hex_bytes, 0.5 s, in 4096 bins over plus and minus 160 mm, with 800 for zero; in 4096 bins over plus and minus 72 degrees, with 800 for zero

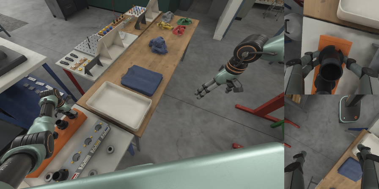R 335 454 326, 0 100 0, -99 0 -16, 126, tips 0 -75 146, 12 74 147, -12 74 147. L -495 762 362, 0 100 0, 96 0 -30, 54, tips 0 36 145, 12 -36 146, -12 -35 146. Base. Camera 875, 0 82 57, 100 0 0

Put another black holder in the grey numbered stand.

7EE80F8018008008000008008008008008008008008008008057ED68E800800800B168007C47DE8008467E28008477E2800800800
